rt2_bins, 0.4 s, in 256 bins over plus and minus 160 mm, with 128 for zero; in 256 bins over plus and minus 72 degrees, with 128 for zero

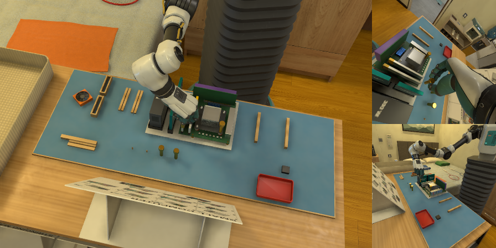R 546 -369 133, 0 -3 -100, 39 92 -2, 12, tips 15 32 125, 23 60 125, 7 59 125, -10 42 59, -22 40 53. Base. Camera 1211 -505 1113, -54 12 -83, 15 99 5

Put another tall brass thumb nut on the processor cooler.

0 120 154 127 127 128 156 255 128 128 128 128 128 128 128 128 128 128 128 128 128 128 128 128 128 128
